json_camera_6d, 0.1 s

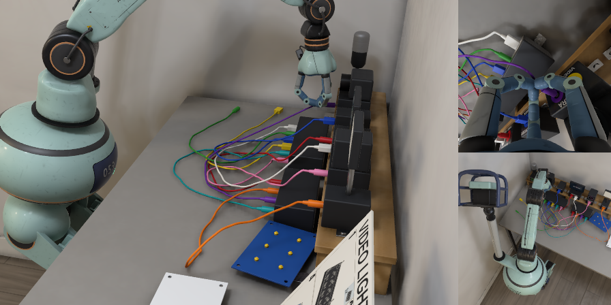R 228 -121 1466, 8 91 41, 99 -1 -17, 0, tips 0 -8 134, 7 3 134, -6 2 133. Base. Camera 652, 3 -89 -45
{"arm": {"position": [0.228, -0.121, 1.466], "rotation": [0.146, -0.422, 0.895, 0.986, -0.013, -0.167], "gripper": 0.000, "thumb": [0.000, -0.008, 0.134], "index": [0.007, 0.003, 0.134], "middle": [-0.006, 0.002, 0.133]}, "base": [0.000, 0.000, 0.000]}

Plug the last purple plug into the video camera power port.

{"arm": {"position": [0.241, -0.121, 1.463], "rotation": [0.155, -0.421, 0.894, 0.985, -0.010, -0.175], "gripper": 0.035, "thumb": [0.000, 0.019, 0.104], "index": [-0.026, -0.015, 0.088], "middle": [0.026, -0.015, 0.089]}, "base": [0.000, 0.000, 0.000]}
